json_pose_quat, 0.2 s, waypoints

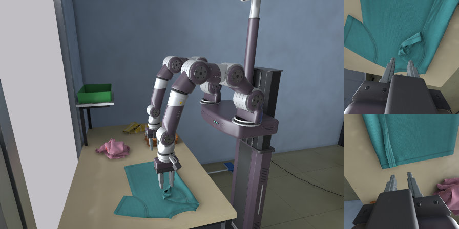R 433 -122 86, -1 0 -100, 100 5 -1, 32. L 457 232 86, 0 0 -100, -100 -6 0, 34. Base. Camera 644 975 639, -26 -92 -30, -96 28 0
{"right": {"position": [0.433, -0.122, 0.086], "rotation": [0.003, -0.688, -0.726, 0.001], "gripper": 0.032}, "left": {"position": [0.457, 0.232, 0.086], "rotation": [0.000, -0.728, 0.685, 0.000], "gripper": 0.034}, "base": [0.000, 0.000, 0.000]}

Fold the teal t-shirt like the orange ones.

{"right": {"position": [0.458, -0.143, 0.091], "rotation": [0.001, -0.691, -0.722, 0.002]}, "left": {"position": [0.509, 0.235, 0.092], "rotation": [0.001, -0.728, 0.685, -0.003]}}
